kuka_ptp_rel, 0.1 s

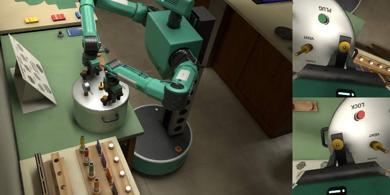R joints 108 19 -103 102 -75 79 67, 525 -4 228, 0 0 -100, -23 97 0, 28. L joints 122 49 -119 123 105 -76 -99, 471 213 229, 0 0 -100, -23 97 0, 28. Torso joints 587. Base. Camera 852 1258 1392, -34 -61 -71, -92 37 12

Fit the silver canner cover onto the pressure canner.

R: PTP_REL {A1 0.46, A2 0.20, A3 -0.32, A4 1.62, A5 0.11, A6 -0.62, A7 5.73}
R: GRIP(0.0)
L: PTP_REL {A1 -0.93, A2 -0.43, A3 0.36, A4 -1.58, A5 -0.27, A6 -0.08, A7 -5.38}
L: GRIP(0.5)
SET_torso({t1 1.0})
